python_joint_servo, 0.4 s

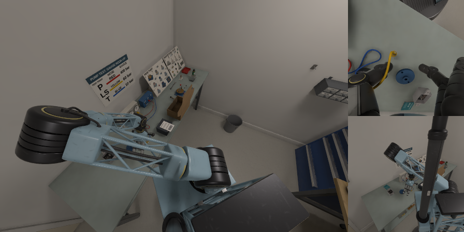R joints -68 58 -47 128 86 48 165, 466 265 93, -9 13 -99, -86 49 15, 66, tips 0 -46 171, 30 124 158, 0 43 174, -30 125 157. Torso joints 692. Base. Camera 8 176 985, 56 -23 -80, -38 -93 0
arm.servo_j([-1.191, 1.005, -0.819, 2.230, 1.506, 0.830, 2.872])
arm.gripper.move(0.066)
arm.move_thumb(0.000, -0.046, 0.171)
arm.move_index(0.030, 0.124, 0.158)
arm.move_middle(0.000, 0.043, 0.174)
arm.move_ring(-0.030, 0.125, 0.157)
torso.move(0.692)
base.move(0.000, 0.000, 0.000)

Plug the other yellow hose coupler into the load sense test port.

arm.servo_j([-1.221, 0.946, -0.867, 2.244, 1.421, 0.841, 2.933])
arm.move_index(0.030, 0.125, 0.157)
torso.move(0.693)
